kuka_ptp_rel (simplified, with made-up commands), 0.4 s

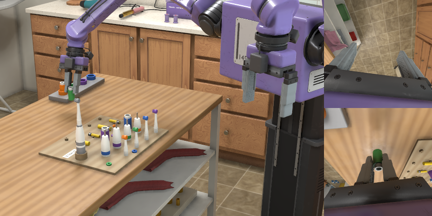R joints 153 55 -27 82 2 -50 -68, 441 -608 85, 26 16 -95, -55 83 -1, 23. L joints 165 -3 -17 97 32 -82 5, 479 338 334, 0 0 -100, 0 100 0, 94. Torso joints 785. Base. Camera 1300 1019 742, -57 -73 -37, -79 62 0

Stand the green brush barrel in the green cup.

R: PTP_REL {A1 2.45, A2 3.67, A3 -10.76, A4 -10.06, A5 11.58, A6 -4.48, A7 -2.51}
R: GRIP(17.1)
L: PTP_REL {A1 -0.05, A2 0.05, A3 -0.02, A4 -0.15, A5 0.03, A6 -0.15, A7 0.05}
